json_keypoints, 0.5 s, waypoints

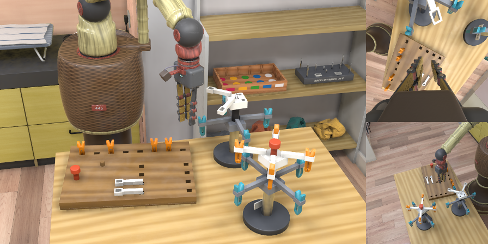R 673 341 247, 0 0 -100, 86 52 0, 25. Camera 1973 251 1059, -84 5 -54, 6 100 0
{"arm": {"points": [672.5, 340.9, 367.1, 653.4, 329.5, 247.1, 691.6, 352.6, 247.1]}}

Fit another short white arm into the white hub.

{"arm": {"points": [755.4, 201.1, 257.6, 732.3, 196.5, 137.5, 779.2, 205.1, 137.6]}}
